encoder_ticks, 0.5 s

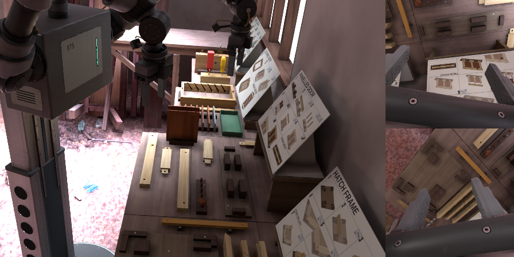R joints 147 13 -130 115 -39 43 -155, 437 -108 533, -4 8 -100, 22 97 7, 60. L joints 133 23 -129 84 -75 41 143, 573 270 530, 0 0 -100, 0 100 0, 110. Torso joints 910. Base. Camera 878 -1045 1015, -28 83 -49, 93 36 7
3721,2200,574,3351,1599,2534,281,60,3558,2304,576,3006,1199,2509,3680,110,910,0,0,2048

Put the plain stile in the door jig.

3478,2148,602,3335,1649,2313,520,54,3557,2301,575,3003,1199,2511,3679,110,910,0,0,2048
